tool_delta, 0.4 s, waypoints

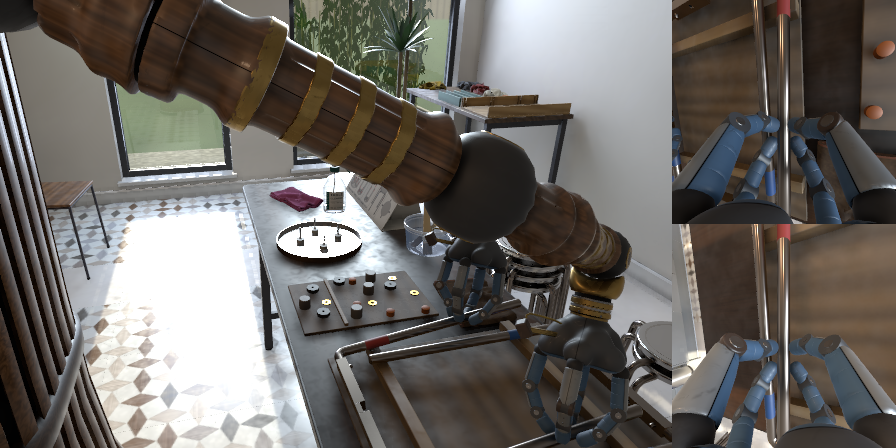R 366 608 588, -20 89 -41, 54 45 72, 30, tips 0 -25 178, 24 0 178, 0 25 177, -26 -1 178. L 279 608 906, -20 89 -40, -82 7 57, 25, tips 0 21 178, 22 0 178, 1 -24 179, -23 1 179. Base. Camera 685, 0 40 92, 100 -1 0

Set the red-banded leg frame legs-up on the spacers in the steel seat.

R501470457497515502495t500501500i497500498m500496499r504501498 L531501456485498502482t500497498i496500498m498505497r506497497 B500500500
